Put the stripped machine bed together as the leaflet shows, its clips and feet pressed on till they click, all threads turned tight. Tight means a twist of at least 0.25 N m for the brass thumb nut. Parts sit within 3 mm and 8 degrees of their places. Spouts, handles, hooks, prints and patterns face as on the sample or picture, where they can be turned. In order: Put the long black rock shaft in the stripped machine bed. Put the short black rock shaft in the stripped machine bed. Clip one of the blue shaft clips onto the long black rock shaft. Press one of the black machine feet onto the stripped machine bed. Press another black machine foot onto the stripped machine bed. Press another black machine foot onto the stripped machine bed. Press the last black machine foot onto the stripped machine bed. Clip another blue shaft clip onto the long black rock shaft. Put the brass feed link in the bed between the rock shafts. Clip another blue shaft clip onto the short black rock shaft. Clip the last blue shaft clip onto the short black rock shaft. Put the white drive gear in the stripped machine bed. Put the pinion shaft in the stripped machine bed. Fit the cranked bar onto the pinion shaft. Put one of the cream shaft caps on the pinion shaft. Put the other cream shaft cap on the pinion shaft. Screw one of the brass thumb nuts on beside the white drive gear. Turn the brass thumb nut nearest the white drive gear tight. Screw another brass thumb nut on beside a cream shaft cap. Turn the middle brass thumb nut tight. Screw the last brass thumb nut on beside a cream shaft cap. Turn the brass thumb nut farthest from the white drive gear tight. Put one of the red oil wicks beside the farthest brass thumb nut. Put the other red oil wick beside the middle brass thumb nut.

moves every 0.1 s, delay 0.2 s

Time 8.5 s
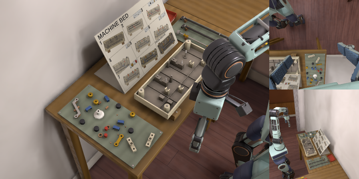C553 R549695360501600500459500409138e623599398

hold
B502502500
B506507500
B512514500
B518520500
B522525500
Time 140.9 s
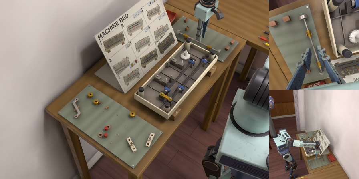C553 R580761524500600499437499423022e640667465

R500501500
hold
hold
R500505500
R500510500
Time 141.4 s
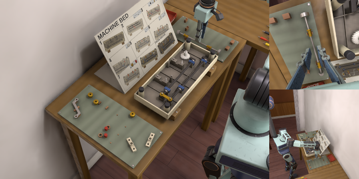C553 R580762525500600499438499421022e640668465

R500514500
R500514500
R500511499
R500507500
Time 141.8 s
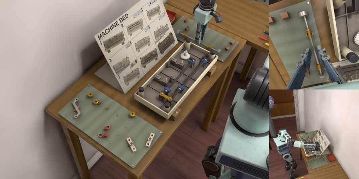C553 R580766525500600499438499421022e639670466

Re502505500
hold
hold
hold
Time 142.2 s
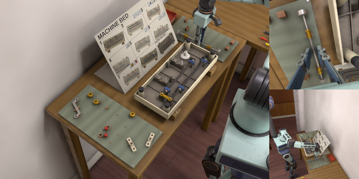C553 R580769525500600500438499421022e639672466

R500500500500500500478
hold
hold
hold
hold
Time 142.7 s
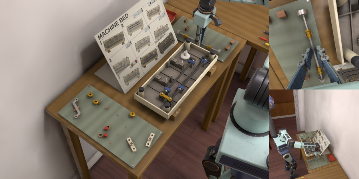C553 R580769525500600500438499421013e639672466

hold
hold
hold
R500499500
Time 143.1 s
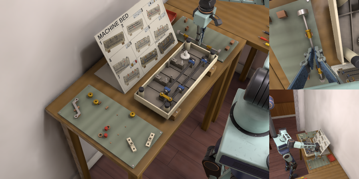C553 R580769525500600500438500421005e639672466

R500493500500501500500
R500485499500503500500
R500474499500508500500
R499466499500513500500e500480495
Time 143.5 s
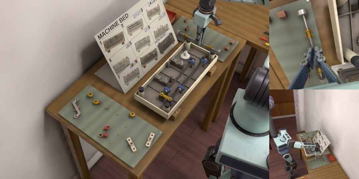C553 R580768525500600500438499422005e639672466

R498461498500517500500e500479494
R496460496500518500500e499479494
R494461493500518500500
R492463489500518500500
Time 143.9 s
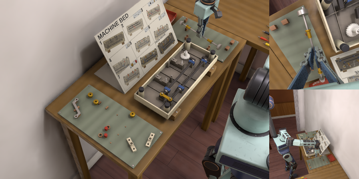C553 R580755524500600500424500434005e640663464

R489467484500518500500
R484473479499517500500e496478492
R480481474499517500500e495482493
R477490470499518500500e494483494
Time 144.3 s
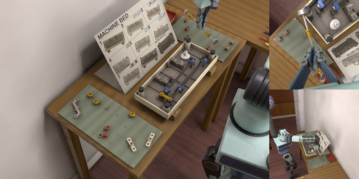C553 R575737518500600501408500461005e638650459

R476498469500518500500e493485495
R475503469500518500500e491486497
R477506470499518501500e490489498
R477508469499518501500e488489499
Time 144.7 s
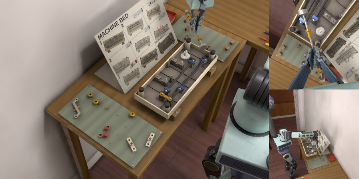C553 R565734505500600501401500488005e635643457

R477510469499518500500e486490500
R477511470500518500500e484491501
R476511470500518501500e483491501
R477511469500518501500e481491501
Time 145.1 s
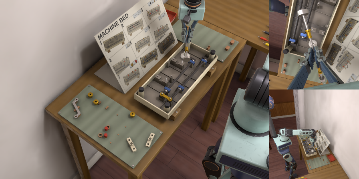C553 R557738493500600500401500512005e631639456

R477512470499518501500e479493502
R477513471499518501500e478494502
R479516473499518500500e477496504
R482518476500516500500e477498505
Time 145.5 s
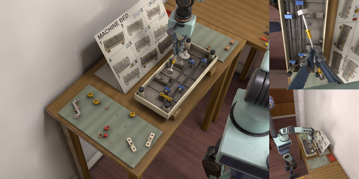C553 R546743480500600500408500539005e622635457

R489516485500511501500e485501504
R496513494500507501500e492504504
R500508499
R500504500500501500500
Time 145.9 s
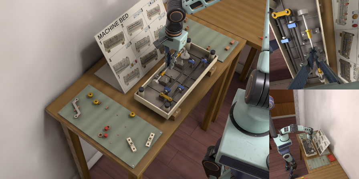C553 R539751470500600500419500559005e612634459

R500501500
hold
hold
hold
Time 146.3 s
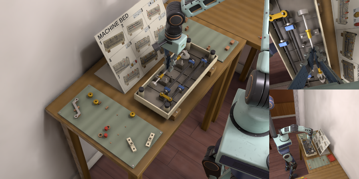C553 R539754469500600500421500562005e611635460

hold
R501501500
R501503499
R500503499
R500503500
R500505500
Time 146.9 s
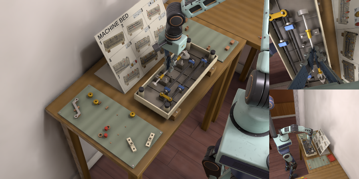C553 R539755469500600500421500562005e611635460

R500507500
R500507500
R500507500
R500504500
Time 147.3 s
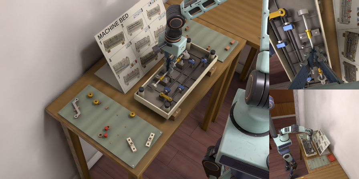C553 R539757469500600500421500562005e610636461

hold
hold
R500501500500500500515
hold
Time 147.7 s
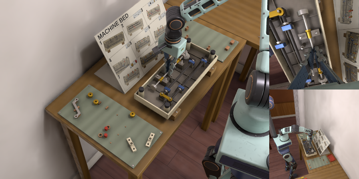C553 R539759469500600500421500562005e609637461

hold
hold
R500497500
R500491500
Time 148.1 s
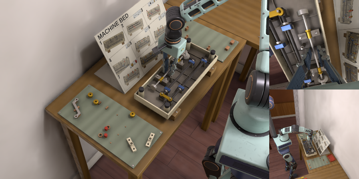C553 R539759469500600500421500562021e609637461

R494484497500497500500e502495496
R484478493500492500500e497496497
R471479489500488500500e485498501
R459485486500485500500e472503505
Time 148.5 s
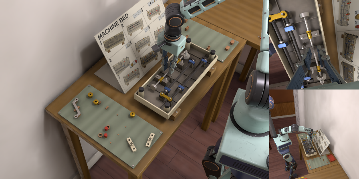C553 R537754468500600500419500559021e610635460

R453493483500484500500e464509508
R451497482500484500500e460512508
R453499482500485500500e459513507
R452501481500485500500e458515505
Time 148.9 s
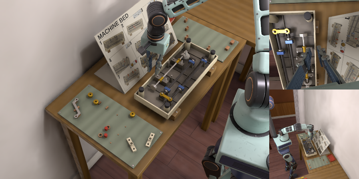C553 R517748461500600500407500537021e595638462

R452503482500485501500e458517502
R452504482500485501500e458518500
R452504482500484501500e458518497
R451505482500484501500e457519494
